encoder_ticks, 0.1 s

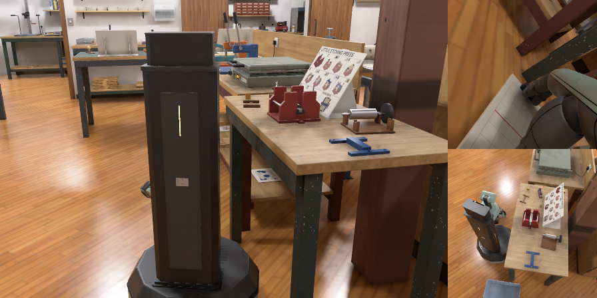R joints -43 13 71 -34 -101 94, 458 196 180, -19 -11 -98, 54 -84 -1, 115, tips 28 -16 147, 32 132 147, 3 132 150, -13 49 80. Torso joints 155. Base. Camera -1507 -285 1300, 94 9 -32, 10 -100 0
1562,2195,2859,1659,896,3117,115,28,-16,147,32,132,147,3,132,150,-13,49,80,155,0,0,2048

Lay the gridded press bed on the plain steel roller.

1563,2197,2845,1660,906,3122,115,30,-40,134,32,140,142,2,148,144,-13,49,80,180,0,0,2048
